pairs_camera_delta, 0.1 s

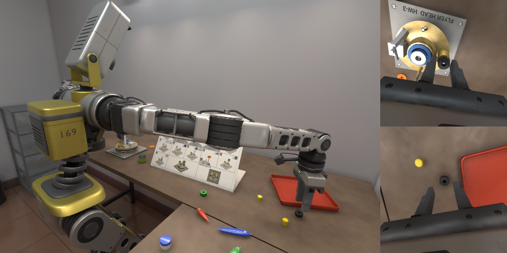R 356 242 609, -1 96 28, 19 -27 94, 39. L -401 57 1112, -1 96 28, -82 -17 55, 29. Base. Camera 453, 1 -96 -28

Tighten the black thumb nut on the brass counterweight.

R: position x=+0 y=+0 z=+0 | L: position x=+0 y=+1 z=+0 rotation rx=+0.4 ry=-25.9 rz=-7.6 | base forward=+0 left=+0 turn_left=+0.0
